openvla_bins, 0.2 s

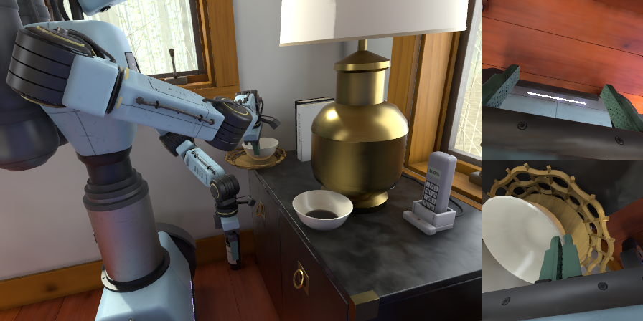R 58 -35 1046, 18 73 66, -19 69 -70, 3. L -32 274 939, 8 93 36, 23 34 -91, 110. Camera 955, -8 -93 -36

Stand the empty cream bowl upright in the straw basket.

128 128 132 128 128 128 0 128 128 128 128 128 128 255
